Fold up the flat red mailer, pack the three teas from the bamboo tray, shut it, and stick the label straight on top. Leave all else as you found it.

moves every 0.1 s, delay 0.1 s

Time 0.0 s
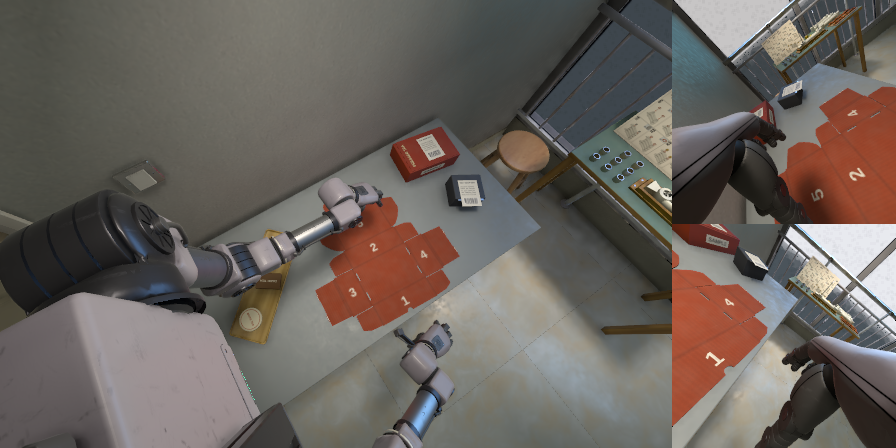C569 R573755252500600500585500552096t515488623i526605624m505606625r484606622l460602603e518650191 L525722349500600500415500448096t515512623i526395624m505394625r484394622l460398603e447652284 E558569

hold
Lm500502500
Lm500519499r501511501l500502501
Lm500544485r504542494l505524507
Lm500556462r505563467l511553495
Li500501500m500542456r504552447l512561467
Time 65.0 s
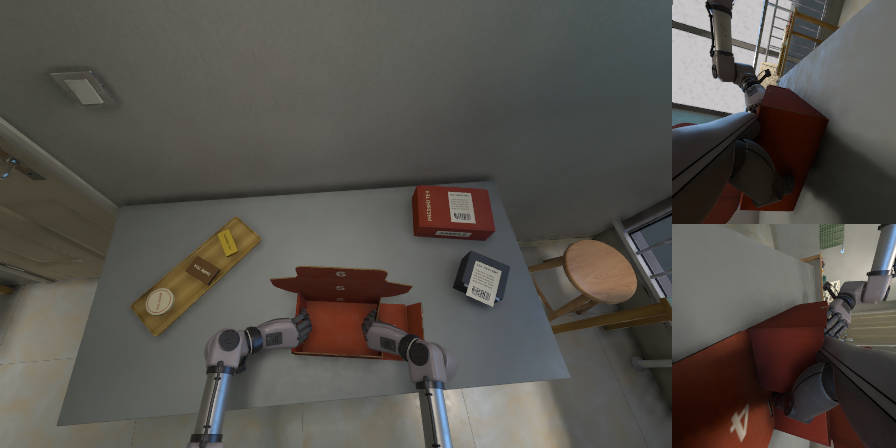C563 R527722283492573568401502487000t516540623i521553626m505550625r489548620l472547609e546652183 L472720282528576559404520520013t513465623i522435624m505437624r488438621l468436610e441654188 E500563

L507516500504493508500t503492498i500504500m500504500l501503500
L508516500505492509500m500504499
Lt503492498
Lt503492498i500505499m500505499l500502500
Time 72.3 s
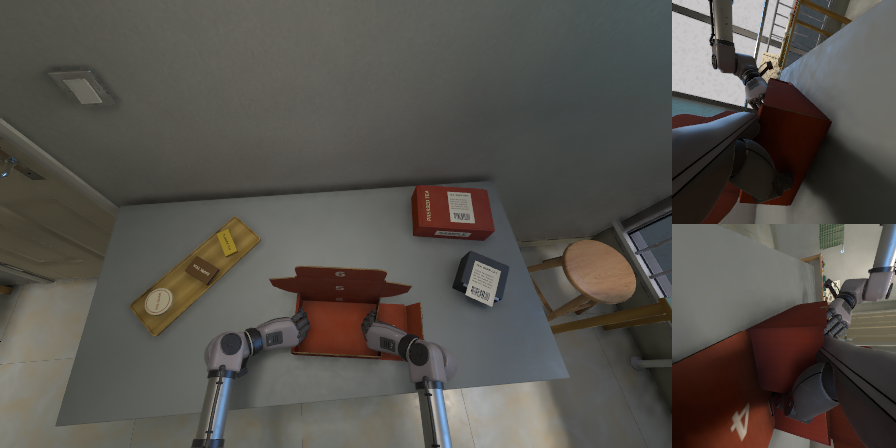C563 R527722283493573568401502487000t516540623i521553626m505550625r489548620l472547609e546652182 L471720282527577558404523514006t512462623i522440623m505442625r488440622l469437610e441653187 E500563

L500514497l500502500
L500514498502501501500l500501500
hold
Ll500502500
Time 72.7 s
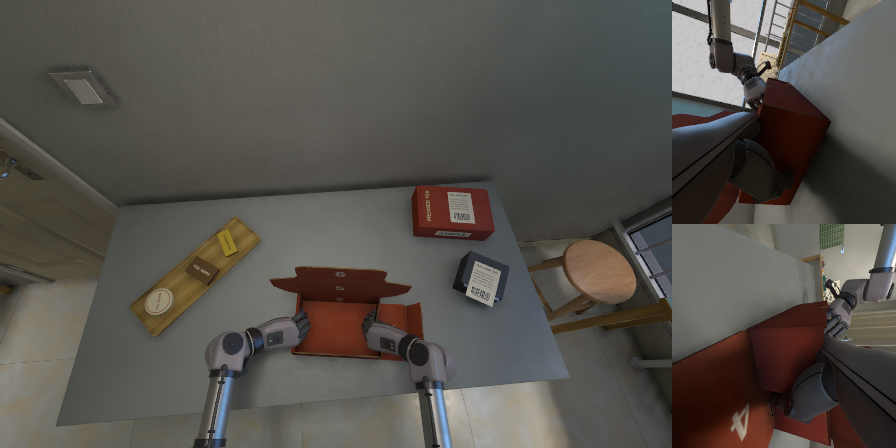C563 R527722283493573568401502487000t516540623i521553626m505550625r489548620l472547609e546652182 L471720282525578557403521514006t512462623i522441623m505442625r488440622l469437610e442654187 E500563

hold
L500513497t503494498m500502499
L500509497502500500500t501498500m500501500r500501500l500501500
L500503497501501500500t500501500m500499500r500499500l500499500
L502497499504503501500i500499500
L504493500508504502500i500498500m500499500r500499500l500498500
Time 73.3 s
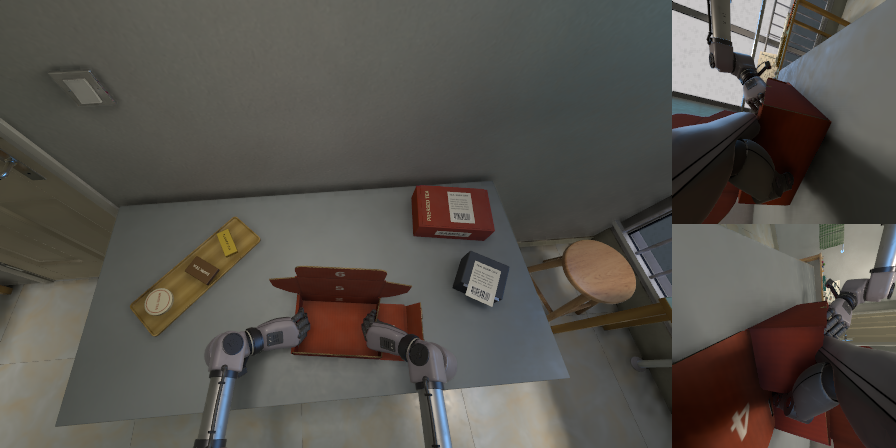C563 R528720287493573568401502488000t516540623i521553626m505550625r489548620l472547609e547650186 L473718286526578557403521516008t512464623i522440624m505440625r488439622l468436610e443652191 E500563

L506492500507501504500t500500499i500498500m500499500r500498500
L505495500503496507500t499500499i500498500m500498499r500498500l499498500
L505499500501494507500t499499499r500498500
L503500500501495506500t499497499i500499500
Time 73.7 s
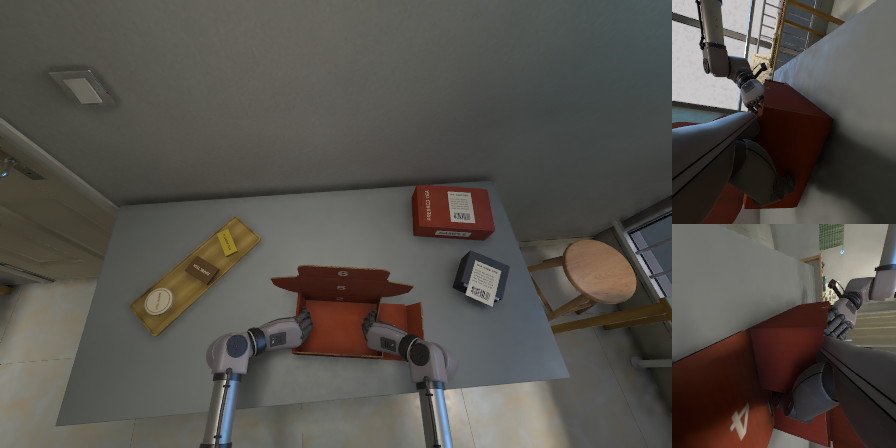C563 R529720287492573568401501488000t516540623i521554626m505550625r489548620l472547609e547650186 L475715287519576562402512516015t513468623i522437624m505438625r488437622l468434610e450651188 E500563

hold
L501500499t498495499
Lt498494499m500501501
L501501499500499500500i500501500
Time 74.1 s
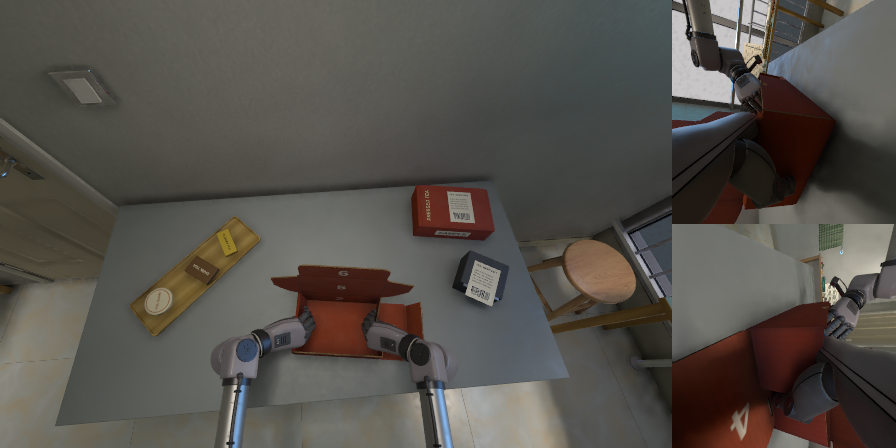C563 R528720287492573568401501488000t516540623i521554626m505550625r489547620l472547609e547650186 L475715287514576563401508513016t513468623i522436624m505437624r488436622l468434610e452651187 E500563

Lt498494498
Lt498493498
Lt502497500i500497501r500502500l501504499
L501500499t503493498i500500501m500502499r500504500l501506499
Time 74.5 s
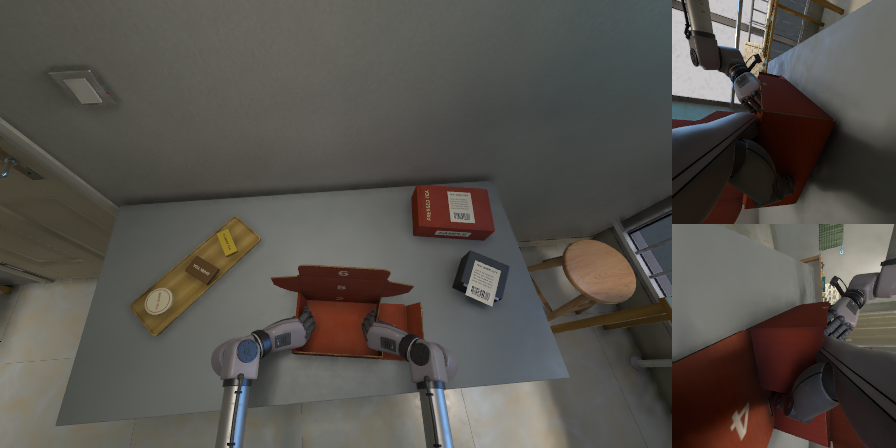C563 R529720287492573568401501488000t516540623i521553626m505550625r489547620l472547609e547650186 L475715287514576563401508512015t512468623i522436624m505438625r488436622l468434610e452650187 E500563

Lt504487496i500503499m500504498
L501500499t502484495i500506498
Lm500505498
Lm500503499r500501500
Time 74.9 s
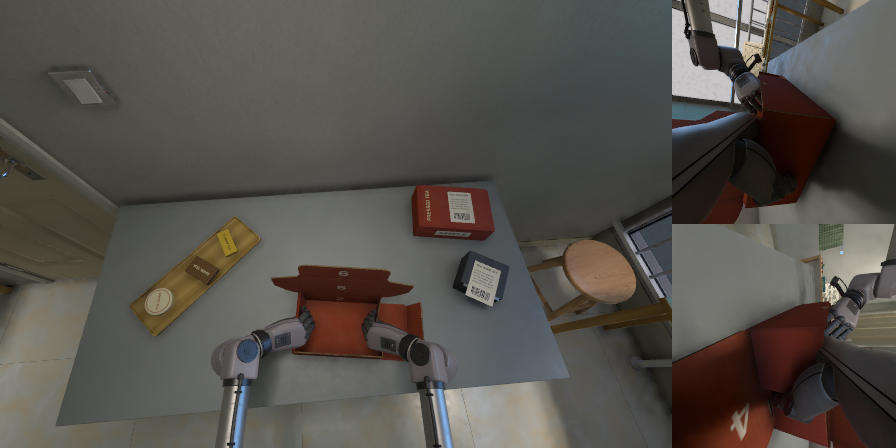C563 R527722283492573568401501487000t516540623i521553626m505550625r489547620l472547609e547652182 L473717283513576564401508511011t515466623i522439623m505440624r488440622l469439609e451652183 E500563

L502500498t501487496
Li500501500
L503499498t501486496i500502500m500502500
Lr500501500l500501500
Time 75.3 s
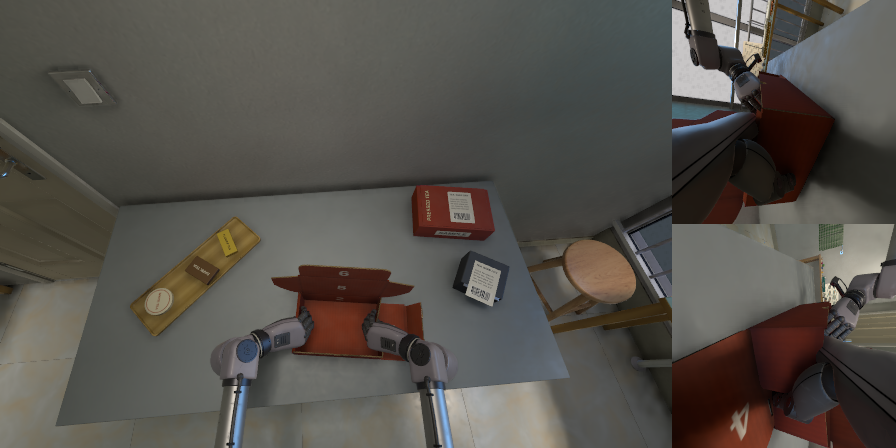C563 R527722283492572568401501487000t516540623i521553626m505550625r489547620l472547609e547652182 L473717283513576564401508511009t514465623i522440623m505441624r488441622l469439609e451652183 E500563

Lt500486496
Lm500502499
hold
hold
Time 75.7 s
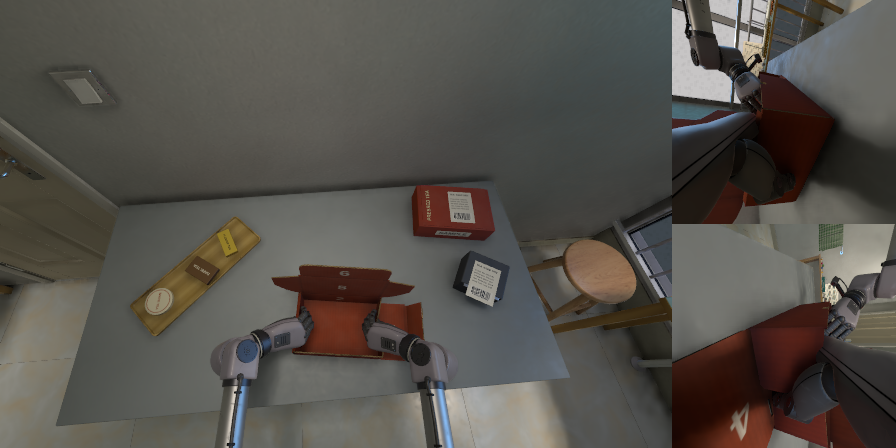C563 R529720287492572568401501488000t516540623i521553626m505550624r489547620l472547609e548650186 L474715287513576563401507512008t514465624i522441623m505442624r488441622l469440609e452650187 E500563

L503504499t500488496m500501500
L503507499t500489496i500499500
L503508498t500490496
L503508498t500491497
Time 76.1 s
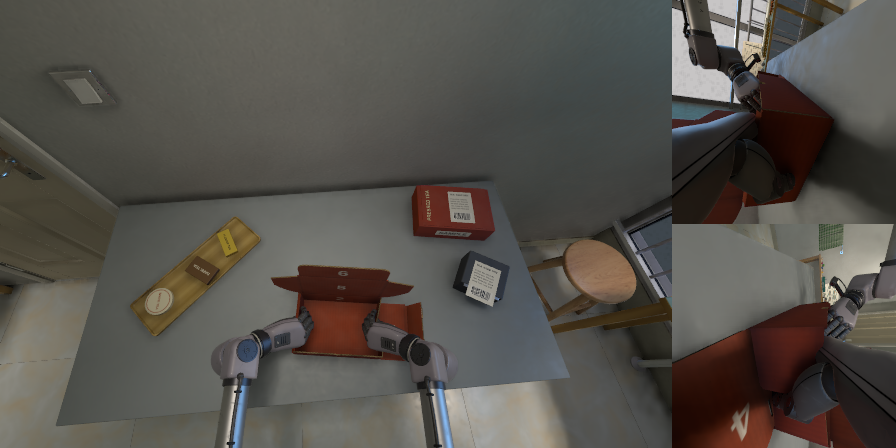C563 R527722283492573568401501487000t516540623i521553626m505550625r489547620l472547609e546652183 L472718283513576563401508511008t513465623i522441623m505442625r488442622l469440609e451652183 E500563

L503508498i500499501m500500499
L503508498t501492498m501500500
L504509498t502492498
L504510498t504492498m500501500
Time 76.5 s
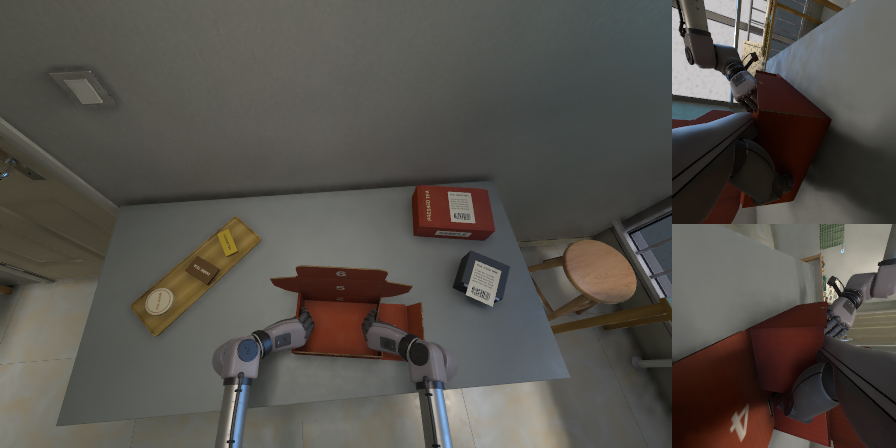C563 R527722283493573568401502487000t516540623i521553626m505550625r489547620l472547609e546652182 L472720283513576563401508511009t511465623i522439624m505441624r488442622l469440609e451652184 E500563

L503510498
L503510498
hold
hold
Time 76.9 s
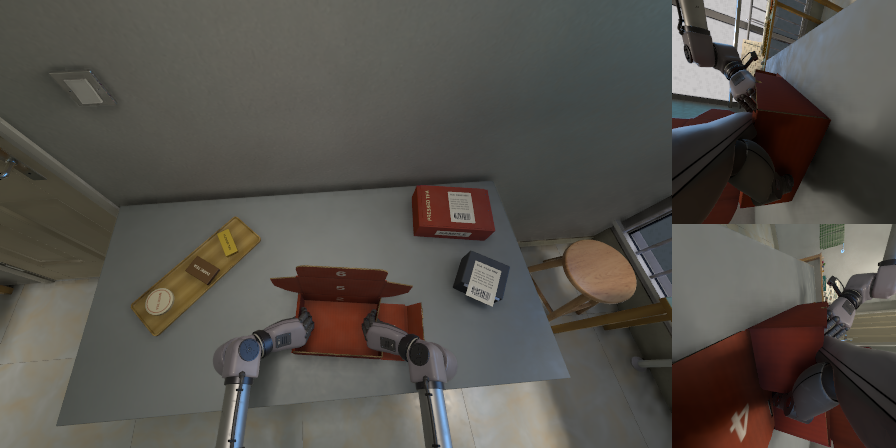C563 R527722283493573568401502487000t516540623i521553626m505550625r489547620l472547609e546652182 L473720283512577563401508510009t511465623i522439624m505442624r488442622l469440609e451652184 E500563

L502506498t505490497i500501499
L501503498t505488497i500502499m500502499
L500502498
L499502498
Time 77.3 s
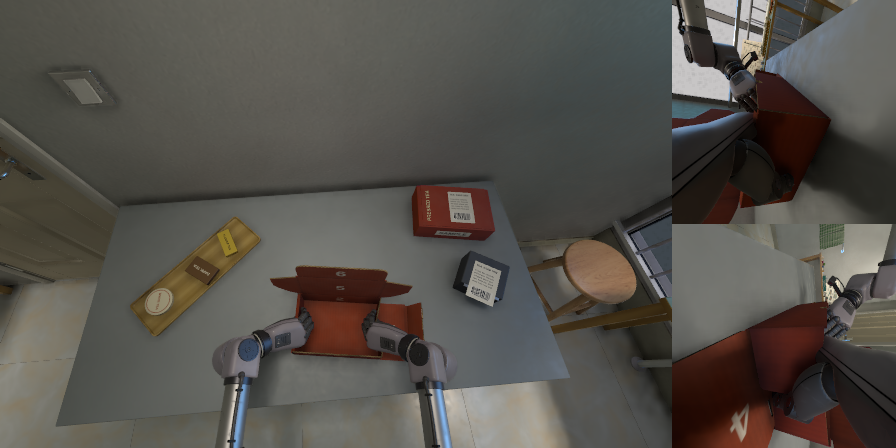C563 R528720287493573568401502488000t516540623i521553626m505550625r489547620l472547609e547650186 L474718287513577563401507511008t512464623i522441623m505442624r488441622l469440609e452651188 E500563

L499503498
L500504498
L500506498t503490497
L500509498
L500511498
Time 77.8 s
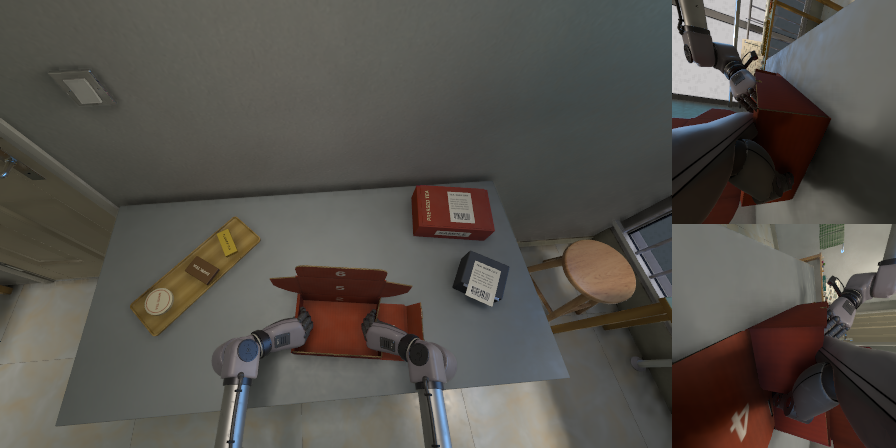C563 R528720287493573568401502488000t516540623i521554626m505550625r489548620l472547609e547650186 L474718287512577563401507511007t512463623i522441623m505442624r488441622l469440609e452651188 E500563

L500513498
L500514498t504490497
L501515498
L501516498r500502499
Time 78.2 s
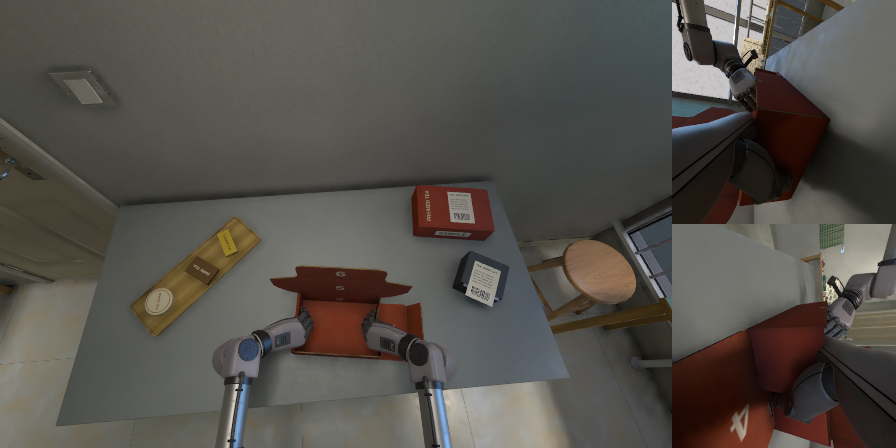C563 R527722283493573568401502488000t516540623i521553626m505550625r489548620l472547609e546652182 L472720283511577562401507509006t511463623i522441623m505442624r488441622l469440609e451652184 E500563

hold
L501516498
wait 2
L500509498t506484494i500503499m500503499r500502499
L500502498t506482493i500504499
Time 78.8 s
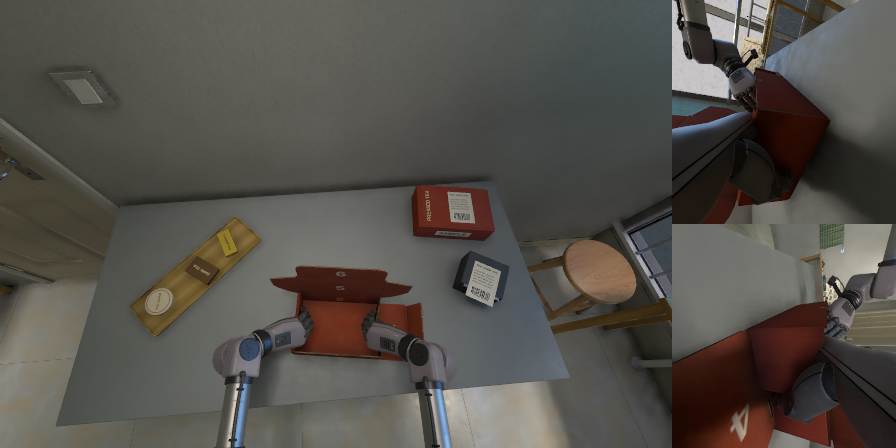C563 R527722283493573568401502488000t516540623i521553626m505550625r489548620l472547609e546652182 L472720283511578561401507509006t511463623i522441623m505442624r488442621l469440609e451653184 E500563

L499500498t506481493i500505499m500505499r500503499l500501500
L499499498l500502500
L499499498t505481493i500505498m500506498
Lt505480492i500506498l500501500
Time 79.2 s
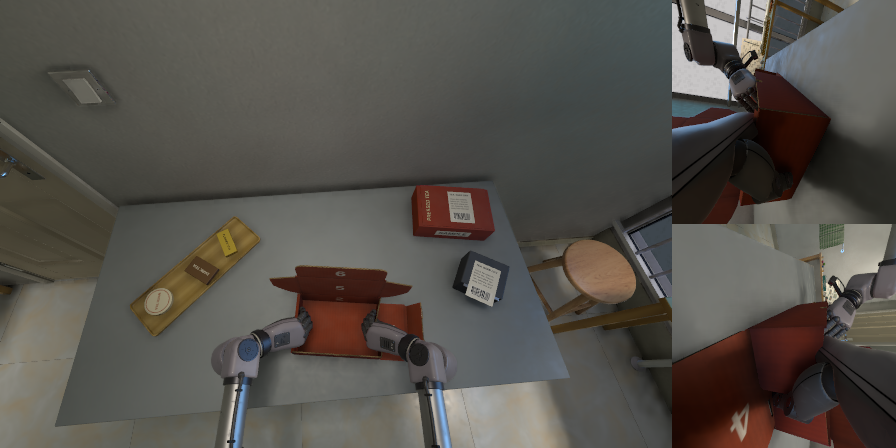C563 R528720287493573568401502488000t516540623i521554626m505550625r489548620l472547609e547650186 L473718287512577562401507510004t512462623i521442624m505442625r488442622l469441609e452651188 E500563

L500502498t504480492m500506497
L500505498
L501507498
L502509498
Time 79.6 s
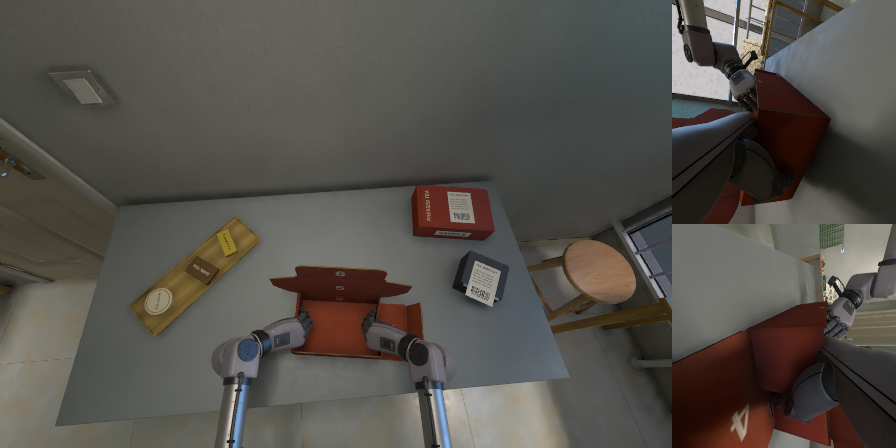C563 R528720287493573568401502488000t516540623i521553626m505550625r489548620l472547609e547650186 L474718287512577563401507510004t512462623i521443623m505443625r488442622l469441609e452651188 E500563

L503511498i500505498
L504512498t506480492
L504513498m500505498
L504514498
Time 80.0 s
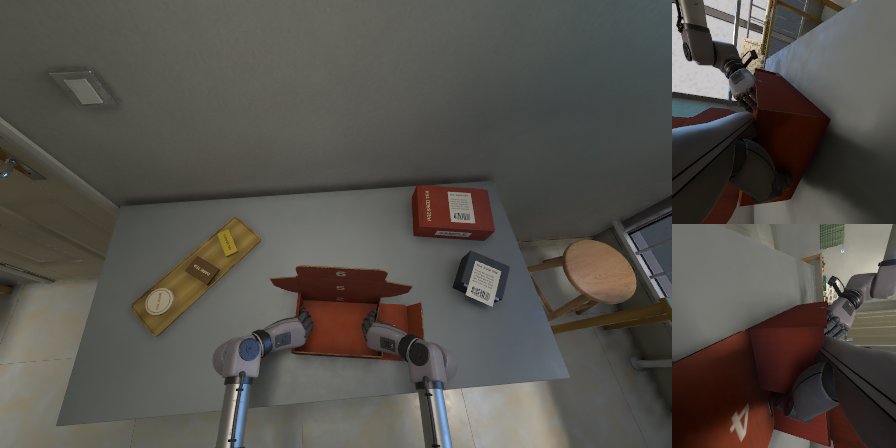C563 R527722283493573568401502488000t516540623i521553626m505550625r489548620l472547609e546652182 L472720283511577562401507509004t511463623i521444623m505443624r488443621l469441609e451653184 E500563

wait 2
L504515497t503489497i500502499m500502499r500501500
Lt501500500i500501500m500501500r500500501
L504516498t500501500i500499500m500499500r500499500l500499500
L504517498
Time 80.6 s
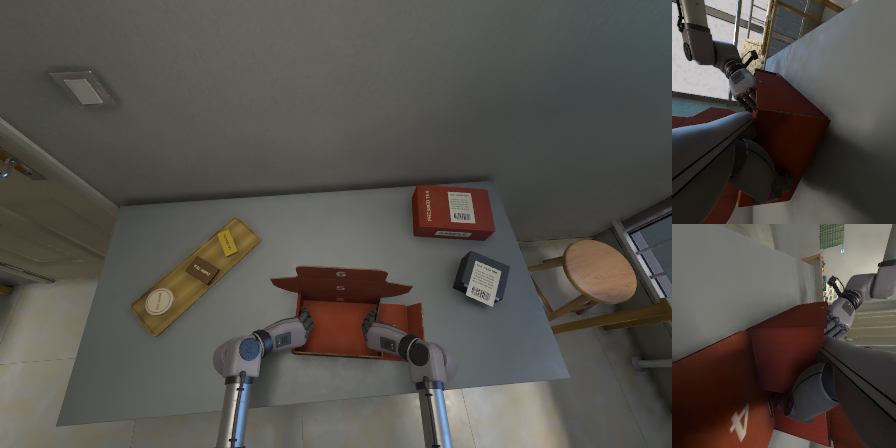C563 R527722283493573568401502488000t516540623i521553626m505550625r489548620l472547609e546652182 L473721283512578561401508510007t510466623i521444623m505443624r488443622l469441609e451653184 E500563

Lt501499500i500498500m500498500r500498499l500498500
L502516498t501499499i500498500m500498500r500498500l500498500
L502517498t502500499i500498500m500497500r500497500l499497500
Li500499500
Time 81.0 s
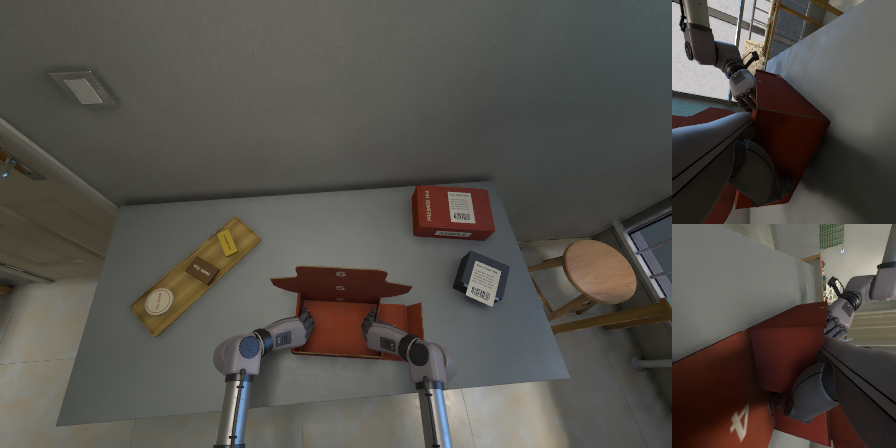C563 R527722283493573568401502488000t516540623i521553626m505550625r489548620l472547609e546652182 L473721283513579560401509510011t510467623i522441623m505441624r488440621l469439609e451653185 E500563

Li500501500
hold
hold
L502508499t502498500
L502501499
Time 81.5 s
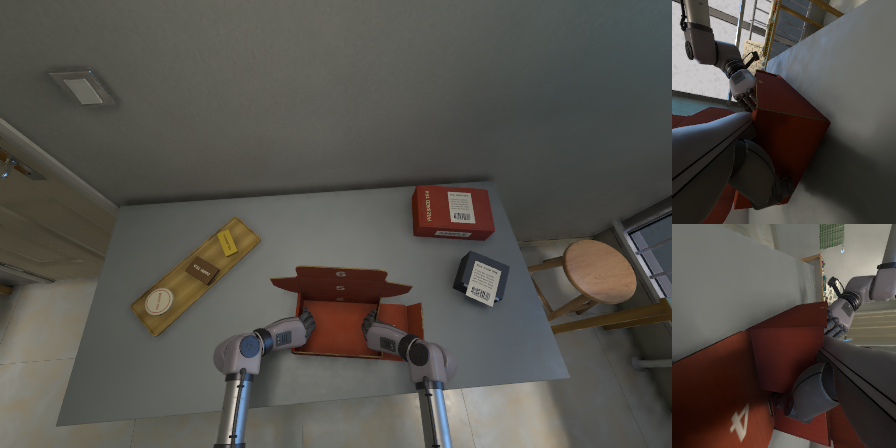C563 R527722283493573568401502488000t516540623i521553626m505550625r489548620l472547609e546652182 L473721283513580559401508510012t511468623i521442623m505440624r488439621l469437609e451653185 E500563

L503496500
L502494499505501500500t500497500
L502495499
Li500501500
